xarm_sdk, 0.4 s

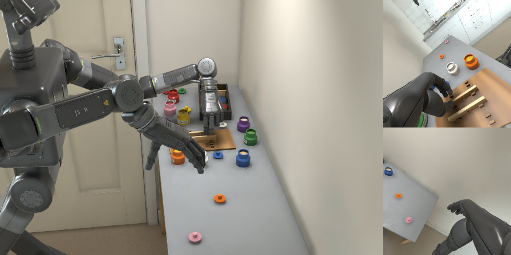R 383 -328 338, 0 0 -100, 100 0 0, 96, tips 15 -12 123, 21 106 124, 4 106 125, -13 107 122, -28 104 102. L 523 248 63, 0 -8 -100, -5 100 -8, 13, tips 15 -33 125, 24 -61 125, 6 -61 125, -10 -40 66, -22 -39 60. Base. Camera 360 -1267 1030, 6 84 -53, 100 -7 -1
right.set_servo_cartesian([383.1, -327.7, 338.4, -179.9, -0.1, 90.0])
right.set_gripper_position(850)
right.move_thumb(14.9, -12.0, 123.1)
right.move_index(21.1, 105.6, 124.2)
right.move_middle(3.9, 106.3, 125.3)
right.move_ring(-12.5, 106.7, 121.6)
right.move_little(-28.2, 104.3, 102.2)
left.set_servo_cartesian([522.6, 248.0, 62.7, -175.5, -0.1, -177.2])
left.set_gripper_position(114)
left.move_thumb(14.7, -33.0, 124.6)
left.move_index(23.9, -60.5, 125.4)
left.move_middle(6.4, -61.1, 125.1)
left.move_ring(-9.7, -40.5, 65.6)
left.move_little(-21.6, -38.7, 60.0)
base.move(0.0, 0.0, 0.0)

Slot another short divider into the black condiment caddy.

right.set_servo_cartesian([383.2, -327.9, 338.4, -179.9, -0.1, 90.0])
left.set_servo_cartesian([522.2, 248.4, 53.5, -175.6, -0.1, -177.1])
left.set_gripper_position(113)
left.move_thumb(14.7, -33.1, 124.6)
left.move_index(23.9, -60.5, 125.6)
left.move_middle(6.4, -61.4, 125.1)
left.move_ring(-9.8, -41.4, 64.7)
left.move_little(-21.4, -38.7, 60.0)
base.move(0.0, -0.1, 0.0)
